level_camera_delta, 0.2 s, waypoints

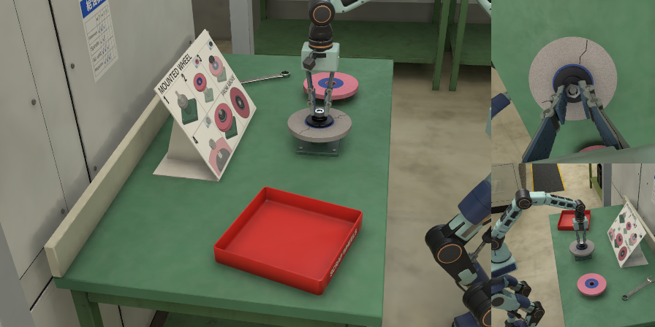R 164 812 1540, 0 100 0, -98 0 21, 23. Base. Camera 935, -3 54 84, 100 5 0

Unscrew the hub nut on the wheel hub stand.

R500501499500443500477
